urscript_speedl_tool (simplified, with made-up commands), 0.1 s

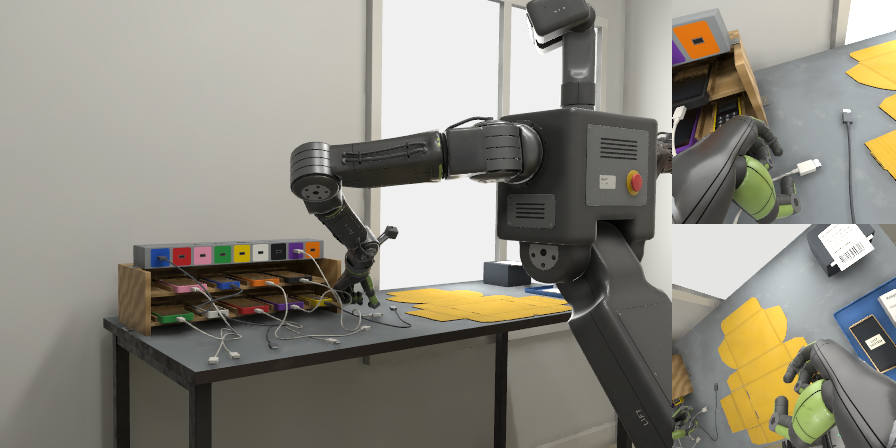R 550 38 1874, -72 42 -55, -5 77 64, 8, tips 17 30 107, 18 64 108, 6 44 74, -10 40 66, -21 39 59. L 77 276 1567, 36 90 26, 58 1 -81, 15, tips 17 -26 107, 17 -69 108, 6 -44 74, -10 -40 66, -21 -39 59. Base. Camera 303, 0 5 100, 100 -1 0

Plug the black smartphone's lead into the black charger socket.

right: speedl(in_tool([0.000, 0.000, 0.000, 0.00, 0.00, 0.00]), a=5)
right: rq_move(232)
right: set_thumb([0.000, 0.000, 0.000])
right: set_index([0.000, 0.000, 0.000])
right: set_middle([0.000, 0.000, 0.000])
right: set_ring([0.000, 0.000, 0.000])
right: set_little([0.000, 0.000, 0.000])
left: speedl(in_tool([0.015, 0.002, 0.033, -0.02, -0.45, -0.01]), a=5)
left: rq_move(213)
left: set_thumb([0.000, 0.000, 0.000])
left: set_index([0.000, 0.000, 0.000])
left: set_middle([0.000, 0.000, 0.000])
left: set_ring([0.000, 0.000, 0.000])
left: set_little([0.000, 0.000, 0.000])
set_base([0.000, 0.000, 0.00])
